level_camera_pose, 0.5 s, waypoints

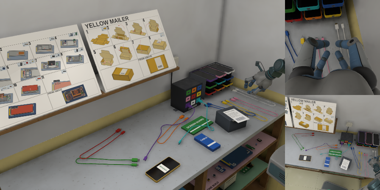R 640 769 1511, -34 76 55, 88 46 -8, 32, tips 0 -26 158, 26 0 157, 0 25 158, -25 0 158. Base. Camera 854, -1 47 88, 100 1 0
R660692628466576555588546492032t500500500i500500500m500500500r500500500 B500500500

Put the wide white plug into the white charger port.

R658700642463572558587549494032
